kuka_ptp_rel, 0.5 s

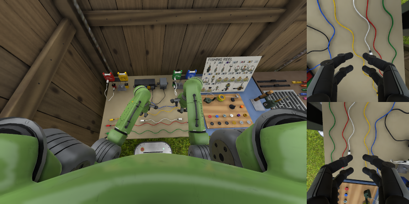R joints 1 -52 86 74 52 -137 41, 375 -199 153, 1 1 -100, 98 18 1, 23, tips 19 -19 147, 18 20 147, -18 19 146, -18 -19 147. L joints -27 -46 89 52 38 -115 46, 378 45 94, 2 -1 -100, -94 33 -2, 22, tips 18 19 147, 18 -19 146, -18 -19 147, -18 19 147. Torso joints 784. Base. Camera 94 -3 810, 45 -2 -89, -4 -100 0

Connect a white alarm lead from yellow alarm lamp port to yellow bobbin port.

R: PTP_REL {A1 0.30, A2 -1.29, A3 -13.79, A4 4.23, A5 -11.21, A6 17.97, A7 -3.07}
R: GRIP(23.4)
L: PTP_REL {A1 -2.03, A2 -8.15, A3 -1.11, A4 3.48, A5 -4.16, A6 7.81, A7 14.95}
L: GRIP(22.2)
